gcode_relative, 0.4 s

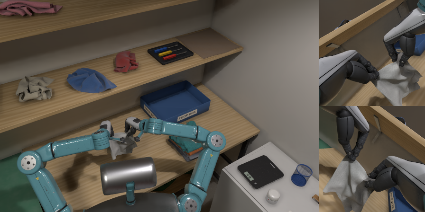R 539 -45 261, 23 28 -93, 86 40 33, 0, tips 16 37 125, 22 49 125, 3 47 125. L 519 42 284, 33 -18 -93, -94 -2 -33, 0, tips 14 -45 123, 24 -45 124, 3 -51 126. Base. Camera -476 69 1311, 73 -20 -65, -23 -97 4

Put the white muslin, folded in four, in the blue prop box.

T2 G91 G1 X-0.5 Y0.2 Z0.2
M100 (base) 32.0 -92.2 1.7
